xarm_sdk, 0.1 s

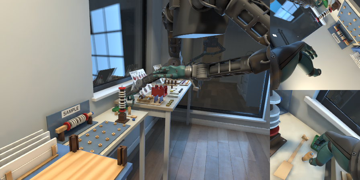R 280 -591 85, 0 -1 -100, 86 -51 0, 40, tips 15 19 124, 24 75 126, 6 74 126, -10 40 66. L 188 41 430, 97 23 -2, -23 97 -1, 45, tips 15 -17 124, 24 -77 126, 7 -77 125, -10 -40 66. Base. Camera 414 939 557, -12 -97 -22, -99 12 0
right.set_servo_cartesian([279.7, -591.4, 85.0, 179.7, 0.4, 59.5])
right.set_gripper_position(358)
right.move_thumb(15.3, 18.9, 124.1)
right.move_index(23.7, 74.7, 125.7)
right.move_middle(6.0, 74.2, 125.6)
right.move_ring(-10.2, 40.4, 65.9)
left.set_servo_cartesian([188.0, 41.5, 430.0, -158.2, 88.7, -145.1])
left.set_gripper_position(403)
left.move_thumb(15.4, -16.6, 124.1)
left.move_index(23.6, -76.9, 125.8)
left.move_middle(6.5, -77.2, 125.4)
left.move_ring(-10.1, -40.1, 65.9)
base.move(0.0, 0.0, 0.0)

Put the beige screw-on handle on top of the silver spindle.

right.set_servo_cartesian([281.5, -589.1, 57.3, 179.6, 0.4, 59.5])
right.set_gripper_position(361)
right.move_thumb(15.4, 18.7, 124.1)
right.move_index(23.6, 74.7, 125.3)
right.move_middle(6.0, 74.3, 125.6)
right.move_ring(-10.2, 40.4, 66.0)
left.set_servo_cartesian([188.1, 41.6, 430.1, -158.2, 88.7, -145.1])
left.set_gripper_position(400)
left.move_thumb(15.4, -16.8, 124.1)
left.move_index(23.7, -76.9, 125.8)
left.move_middle(6.6, -77.0, 125.4)
left.move_ring(-9.9, -40.1, 66.2)
base.move(0.1, 0.2, 0.0)
